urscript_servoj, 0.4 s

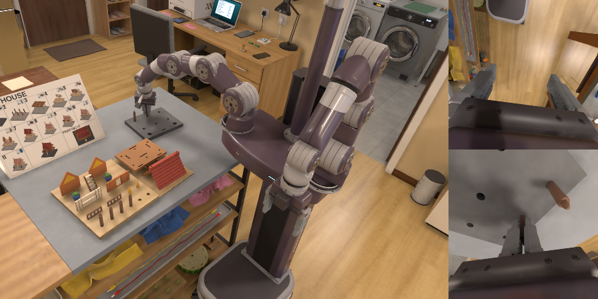R joints 85 66 27 39 -18 40 64, 67 -756 49, -18 -18 -97, 69 -72 0, 11. L joints 4 -4 12 133 1 39 -5, 301 203 298, 1 0 -100, 0 100 0, 94. Torso joints 835. Base. Camera 904 459 1013, -60 -49 -63, -70 71 11
servoj([1.4801, 1.1544, 0.4662, 0.6760, -0.3106, 0.7021, 1.1209]) # right
rq_move(226) # right
servoj([0.0728, -0.0781, 0.2090, 2.3256, 0.0102, 0.6802, -0.0816]) # left
rq_move(0) # left
set_torso([0.835])
set_base([0.000, 0.000, 0.0000])

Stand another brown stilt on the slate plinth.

servoj([1.4788, 1.1590, 0.4646, 0.6728, -0.3121, 0.7028, 1.1231]) # right
rq_move(185) # right
servoj([0.0714, -0.0783, 0.2087, 2.3256, 0.0097, 0.6808, -0.0798]) # left
set_base([0.000, 0.000, 0.0001])
